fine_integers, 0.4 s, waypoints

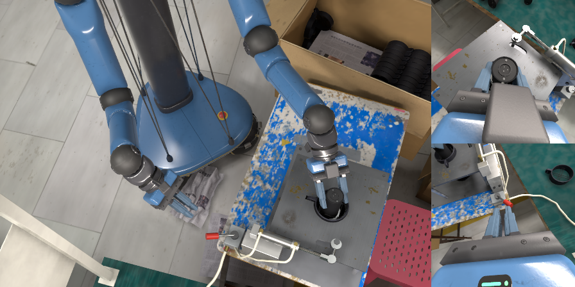R 647 -222 931, 61 35 -71, 50 -87 0, 12. L 816 118 912, 72 -22 -66, -30 -95 -1, 47. Camera 1080 -265 2092, -43 15 -89, 49 86 -9
64716,-22193,93144,-26395,-7087,-10927,1220,81570,11766,91231,27334,-4248,12295,4712

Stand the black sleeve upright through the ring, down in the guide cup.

64703,-22198,93153,-26394,-7086,-10929,1220,81511,11845,90493,27335,-4243,12285,3714
